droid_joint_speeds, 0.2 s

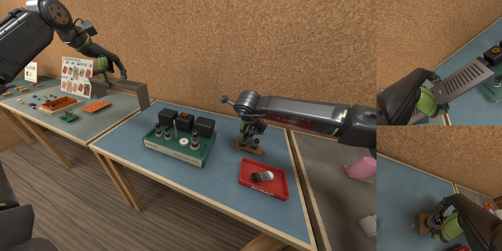R joints 106 21 -104 86 -110 92 -77, 579 -126 71, -1 -1 -100, 76 -64 0, 48, tips 15 15 124, 24 78 125, 6 77 126, -10 41 66, -21 39 60. L joints 129 60 -99 68 100 -83 0, 534 429 283, 0 0 -100, -98 18 0, 51, tips 15 -13 124, 24 -79 126, 6 -80 125, -10 -43 55, -22 -42 51. Torso joints 321. Camera 108 23 444, 78 19 -60, 24 -97 0

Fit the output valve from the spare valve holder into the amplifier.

[-0.01, 0.00, -0.01, 0.00, -0.01, -0.01, 0.01, 0.59, 0.000, 0.010, 0.000, 0.000, -0.015, 0.000, 0.000, -0.017, 0.000, 0.000, 0.000, 0.000, 0.000, 0.000, 0.000, 0.00, 0.00, 0.00, 0.00, 0.00, 0.00, 0.00, 0.62, 0.000, 0.000, 0.000, 0.000, 0.000, 0.000, 0.000, 0.000, 0.000, 0.000, 0.000, 0.000, 0.000, 0.000, 0.000, 0.000]
